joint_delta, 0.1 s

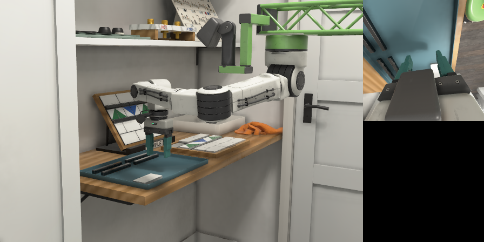R joints -86 82 89 105 -82 -93 68, 695 237 72, 0 0 -100, -100 -7 0, 63. Torso joints 395. Base. Camera -282 1457 438, 58 -80 -16, -81 -58 1

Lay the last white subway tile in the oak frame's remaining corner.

R444508503471495508583500 B500500500
